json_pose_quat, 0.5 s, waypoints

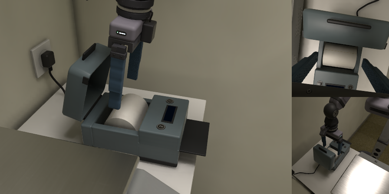R 174 564 143, 0 13 -99, 100 1 0, 115. Camera -331 383 467, 81 21 -55, 26 -96 2
{"arm": {"position": [0.174, 0.564, 0.143], "rotation": [0.044, -0.700, -0.711, -0.046], "gripper": 0.115}}

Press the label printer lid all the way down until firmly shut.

{"arm": {"position": [0.173, 0.601, 0.235], "rotation": [0.090, -0.696, -0.706, -0.090], "gripper": 0.102}}
